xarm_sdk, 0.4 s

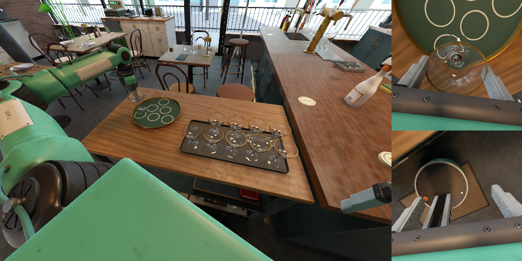R 349 -223 281, 0 -1 -100, 0 -100 1, 110. L 500 670 155, 0 -1 -100, -50 -87 0, 86. Base. Camera 143 51 563, 57 36 -74, 53 -85 0
right.set_servo_cartesian([349.4, -222.7, 280.9, 179.6, -0.2, -0.1])
right.set_gripper_position(850)
left.set_servo_cartesian([499.9, 670.4, 155.2, 179.7, -0.3, -29.7])
left.set_gripper_position(668)
base.move(0.0, 0.0, 0.0)

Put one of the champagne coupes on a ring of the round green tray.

right.set_servo_cartesian([349.5, -223.0, 280.8, 179.7, -0.2, 0.0])
left.set_servo_cartesian([492.8, 702.7, 135.2, 180.1, -0.1, -29.8])
left.set_gripper_position(649)
